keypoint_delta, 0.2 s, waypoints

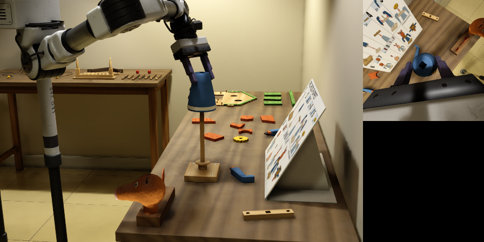R 54 283 1542, 33 87 -38, -76 0 -65, 59. Base. Camera 594, -1 26 97, 100 2 0

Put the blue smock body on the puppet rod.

R500531500497500497503500503 B500500500
